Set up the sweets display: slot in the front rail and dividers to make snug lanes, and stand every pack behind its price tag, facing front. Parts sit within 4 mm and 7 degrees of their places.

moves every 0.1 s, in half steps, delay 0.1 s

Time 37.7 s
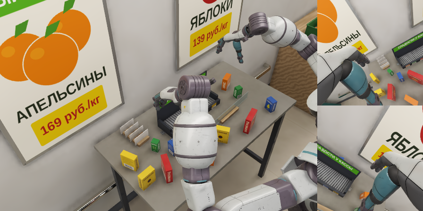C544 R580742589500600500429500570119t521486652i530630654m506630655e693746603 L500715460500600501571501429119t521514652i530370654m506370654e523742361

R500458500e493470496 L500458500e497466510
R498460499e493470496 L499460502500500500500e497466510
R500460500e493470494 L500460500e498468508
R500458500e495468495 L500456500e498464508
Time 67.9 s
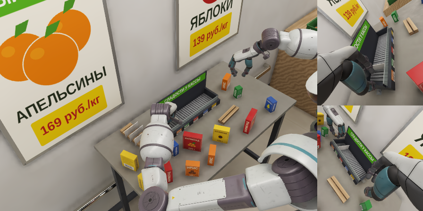C544 R595765578500600500406500534024t521536653i534580655m509580654e730725549 L493802527490598514475511404025t521464653i534419655m509420655e483760383

L383494498498420501500
L369494518498424501500
L360492532498428501500
L361494540498432501500
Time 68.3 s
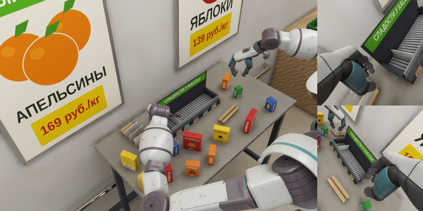C544 R595765578500600500406500534024t521536653i534580655m509580654e730725549 L471800525485599505529509405025t521465653i534419655m509420655e484762382

L376510540498440501500e510500587
L396526535497450503500e512500580
L437540521497468503500e514508551
L475540508499486504500e511512521
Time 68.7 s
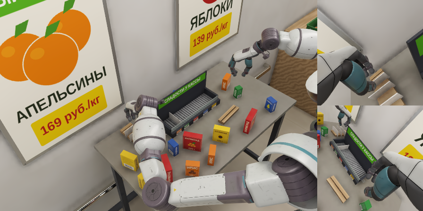C544 R595766578500600500406500534024t521536653i534580655m509580654e730725549 L446801531486599497566507425025t521465653i534419655m509420655e486762398

L496528499
hold
hold
L501502502
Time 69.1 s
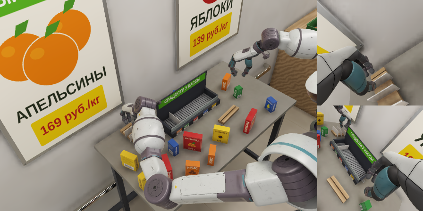C544 R595765578500600500406500534024t521536653i534580655m509580654e730725549 L442807532485599496570508429025t521465653i534419655m509420655e487764401

hold
hold
L499516502t500497500i500502500m500503500
L499532502t500494500i500505500m500506500
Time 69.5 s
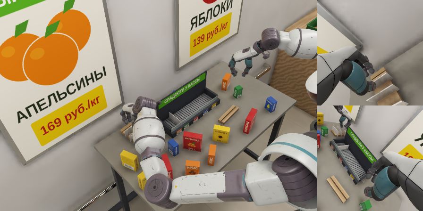C544 R595766578500600500406500534024t521536653i534580655m509580654e730725549 L443807532485599496570508429025t521464653i534419655m509420655e488764401

L499546502t500494500
L499540502t500495500i500505500m500506500
L500528500t500495500i500505500m500506500
L501516498499498502500t500495500i500505500m500506500
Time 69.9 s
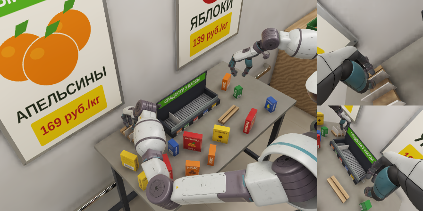C544 R595765578500600500406500534024t521536653i534580655m509580654e730725549 L443815533485599496570508429012t522458653i534425655m509427655e490767402

Lt500495500i500506500m500506499
L500502500500500500500t500495500i500506500m500506499
Lt500495500i500506500
Lt500495498i499502499m500502499
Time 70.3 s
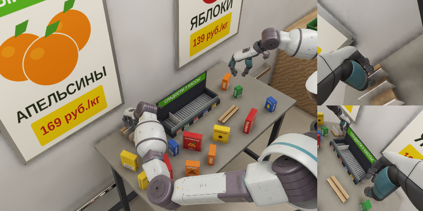C544 R595765578500600500406500534024t521536653i534580655m509580654e730725549 L443816533484599496570508430001t522453654i534431655m509433655e490767402

Lt501485494i498506497m499506496
L500492500t503475489i497510495m499511493
L500474500t503473489i497512495m499513493
L504440499500502500500
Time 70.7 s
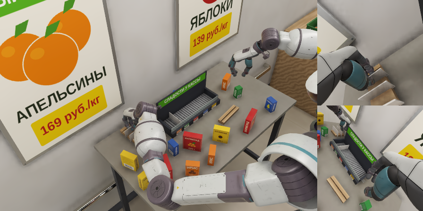C544 R595766578500600500406500534024t521536653i534580655m509580654e730725549 L443815533484599496570508429000t521451653i533433654m509433654e489767402

L511406497500504500500e479464494
L542404490500516500500
L590438480498538499500i498512495
L632482470498556499500
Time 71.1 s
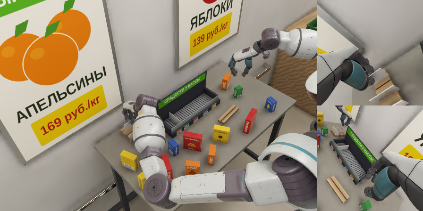C544 R595765579500600500406500534024t521536653i534580655m509580654e730724549 L445800532484599497567509426000t522451653i533433654m509433654e486762400

L645498467499562498500e490502429
L645498474499566498500e490494442
L647502484499570498500e492492459
L644504502499576496500
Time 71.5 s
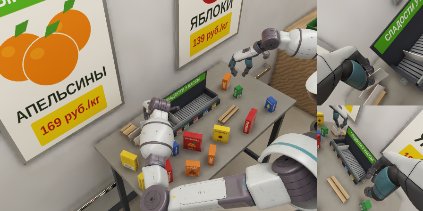C544 R595765578500600500406500534024t521536653i534580655m509580654e730725549 L472797527482598503533508406000t522451653i534433654m509433654e484762386

L632502524499582496500
L611498552499584496500
L589498579499586496500
L570500597499584496500
